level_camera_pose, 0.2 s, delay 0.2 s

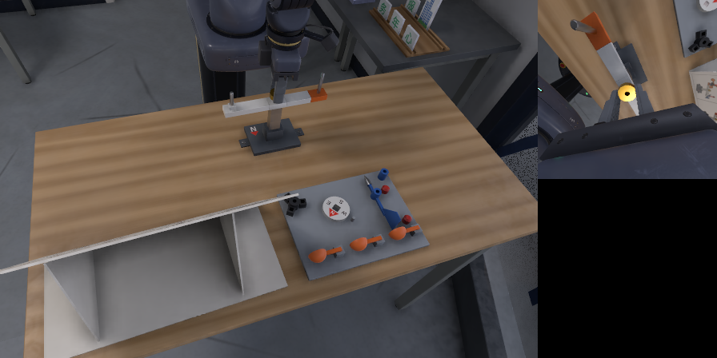R 52 514 586, -2 100 0, 14 0 -99, 29. Base. Camera 665, 6 82 57, 100 -7 0
R513629397498600500514500401029 B500500500

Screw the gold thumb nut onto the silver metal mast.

R513629397498600500514500401027
